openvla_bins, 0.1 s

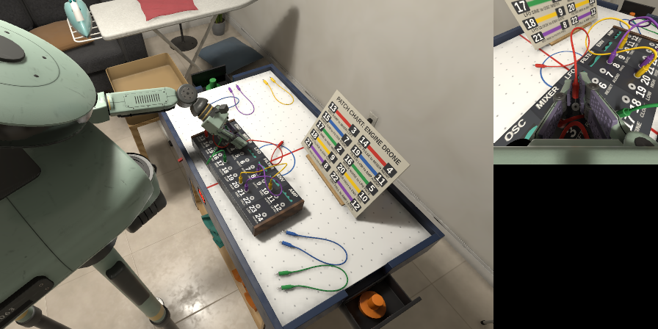R -19 -84 1105, 76 59 27, -36 73 -58, 11. Base. Camera 1660, 0 -63 -78

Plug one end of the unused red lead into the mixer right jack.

127 129 130 128 128 128 16 128 128 128
